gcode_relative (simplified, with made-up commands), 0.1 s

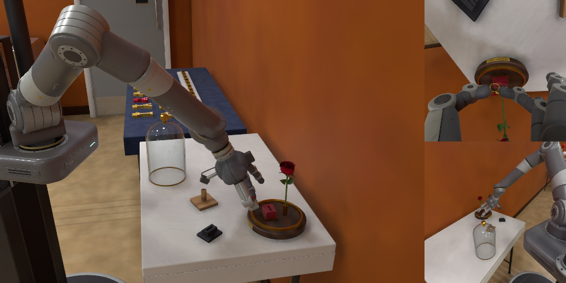R 685 60 88, 49 9 -87, -18 98 0, 15, tips 0 -21 158, 30 109 169, 0 17 160, -30 101 173. Camera 754 -898 725, -18 89 -42, 98 20 0

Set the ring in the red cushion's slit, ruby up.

G91 G1 X8.1 Y5.7 Z-0.5 A-0.3 B0.2 C2.5 S0.3
M100 (index) 0.0 -1.9 1.1
